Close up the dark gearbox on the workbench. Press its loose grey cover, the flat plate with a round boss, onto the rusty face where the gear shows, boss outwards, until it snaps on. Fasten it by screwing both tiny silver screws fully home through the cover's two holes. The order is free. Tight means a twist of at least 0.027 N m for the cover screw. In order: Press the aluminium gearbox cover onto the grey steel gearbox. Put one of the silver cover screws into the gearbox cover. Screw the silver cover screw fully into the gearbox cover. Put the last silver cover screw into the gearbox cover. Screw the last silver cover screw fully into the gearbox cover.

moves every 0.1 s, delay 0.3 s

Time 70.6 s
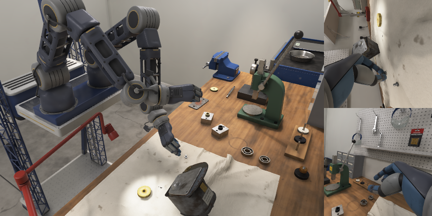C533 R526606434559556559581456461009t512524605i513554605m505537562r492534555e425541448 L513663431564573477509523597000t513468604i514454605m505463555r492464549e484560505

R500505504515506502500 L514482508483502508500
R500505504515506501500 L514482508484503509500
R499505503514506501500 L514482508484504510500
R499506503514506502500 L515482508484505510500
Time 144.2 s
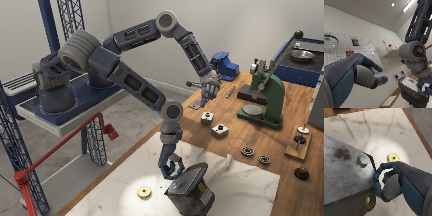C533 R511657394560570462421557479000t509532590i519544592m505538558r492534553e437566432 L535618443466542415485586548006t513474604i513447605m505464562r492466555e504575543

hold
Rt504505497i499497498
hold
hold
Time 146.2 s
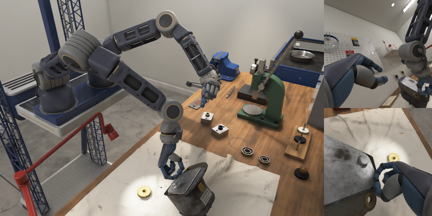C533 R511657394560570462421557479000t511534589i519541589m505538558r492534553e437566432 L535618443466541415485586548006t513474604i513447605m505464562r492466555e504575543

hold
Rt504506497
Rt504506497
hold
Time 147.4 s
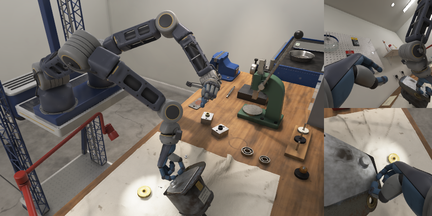C533 R511658394560570462420557479006t514526590i517551591m505538558r492534553e437566432 L535618443466542415485586548006t513474604i513447605m505464562r492466555e504575543

Rt505509498i496491497
Rt508511497i494489496
Rt507507498i495493497
Rt506506498
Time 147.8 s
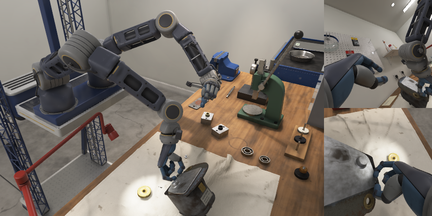C533 R511658394560570462420557479000t507530590i523547591m505538558r492534553e437566432 L535618443466542415485586548006t513474604i513447605m505464562r492466555e504575543

Rt506505497
Ri500498499
Ri500498499
Rt505505497
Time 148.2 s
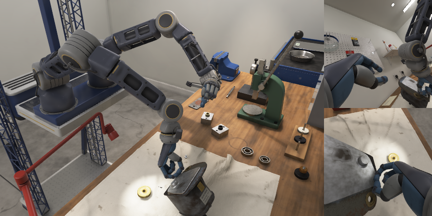C533 R511657394560570462420557479000t511534589i518541589m505538558r492534553e437566432 L535618443466541415485586548006t513474604i513447605m505464562r492466555e504575543

Ri499497498
Ri499497498
Rt504505497
Rt502494501i498507502
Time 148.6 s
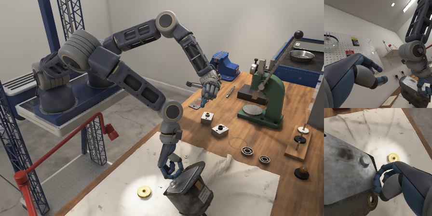C533 R511657394560570462420557479000t514534589i518542590m505538558r492534553e437566432 L535618443466542415485586548006t513474604i513447605m505464562r492466555e504575543

R499499501t502492501i498510502
Ri498510502
Rt498495501i501507501
Rt493498501i505502501
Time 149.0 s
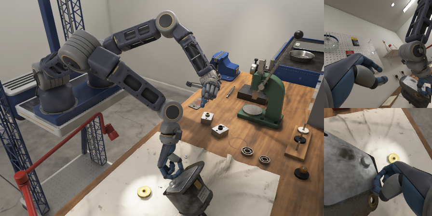C533 R511658394560570462420557479000t515531589i516546590m505538558r492534553e437566432 L535618443466542415485586548006t513474604i513447605m505464562r492466555e504575543

Rt490501501i508498501
Rt491502501i507497501
Rt496505500i503495500
Rt503508498i498492498
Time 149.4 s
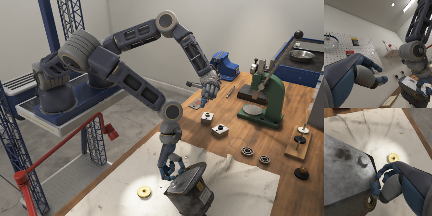C533 R511658394560570462420557479005t510527590i520551592m505538558r492534553e437566432 L535618443466542415485586548006t513474604i513447605m505464562r492466555e504575543

Rt507511497i494490496
Rt509508497i495491496
R498499500i497494497
Ri498495497
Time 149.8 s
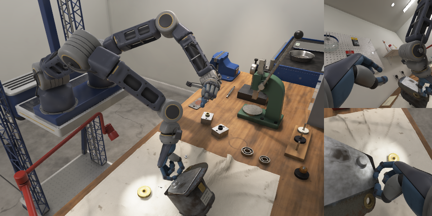C533 R511657394560570462420557479000t508532590i521544591m505538558r492534553e437566432 L535618443466542415485586548006t513474604i513447605m505464562r492466555e504575543

Rt505505498i498497498
Rt504505497
Rt505505497i499498498
hold
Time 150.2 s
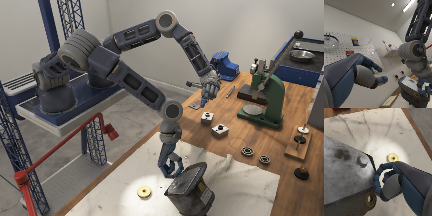C533 R511657394560570462421557479000t512534589i518541589m505538558r492534553e437566432 L535618443466542415485586548006t513474604i513447605m505464562r492466555e504575543

hold
Rt504506497
Rt502496501i498506502
Rt501493501i497508502
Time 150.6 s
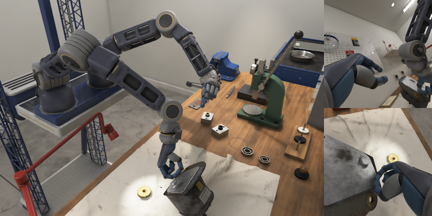C533 R510657394560570462420557479000t514534589i518542589m505538558r492534553e437566432 L535618443466542415485586548006t513474604i513447605m505464562r492466555e504575543

Rt501492501i497510502
Rt499494501i499508502
Rt495497501i503505502
Rt492500500i508500501
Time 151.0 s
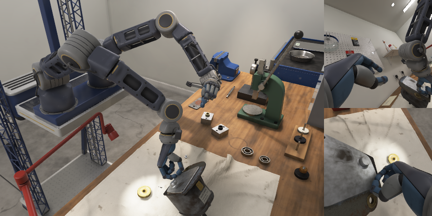C533 R510657393560570462420557479001t516529589i516547590m505538558r492534553e437566432 L535618443466542415485586548006t513474604i513447605m505464562r492466555e504575543

Rt490503500i508497500
Rt494504500i505496500
Rt500507499i500493499
Rt506510498i496490497
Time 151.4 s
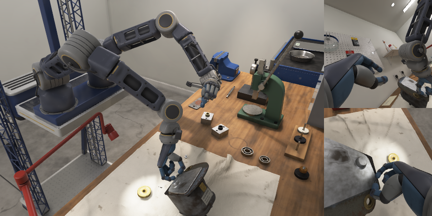C533 R510657394560570462420557479005t508527590i522551592m505538558r492534553e437566432 L535618443466542415485586548006t513474604i513447605m505464562r492466555e504575543

Rt508511496i494489495
Rt508506498i496493497
Ri497495497
hold
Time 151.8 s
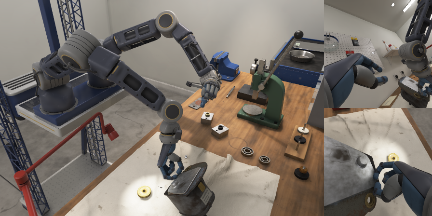C533 R511657394560570462421557479000t509533590i521543590m505538558r492534553e437566432 L535618443466542415485586548006t513474604i513447605m505464562r492466555e504575543

Rt504504498
Rt505504497
Ri498499498
Rt505505497
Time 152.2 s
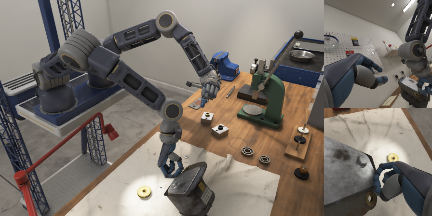C533 R511657394560570462421557479000t512534589i519540589m505538558r492534553e437566432 L535618443466541415485586548006t513474604i513447605m505464562r492466555e504575543

Rt505505497i498498499
hold
Rt502494502i498507503
Rt503492501i498510502
